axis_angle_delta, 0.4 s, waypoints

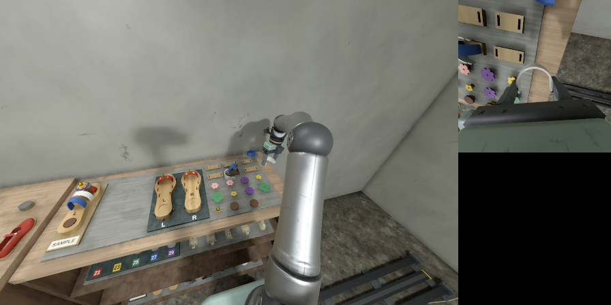R 579 -231 83, -6 16 -99, 27 -95 -17, 67. Base. Camera 17 129 624, 77 -19 -60, -24 -97 0

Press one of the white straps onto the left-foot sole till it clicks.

position: -5.2 15.1 1.1; rotation: -0.52 -0.09 -0.85 6.2; gripper: 5.1
base: 0.0 0.0 0.0
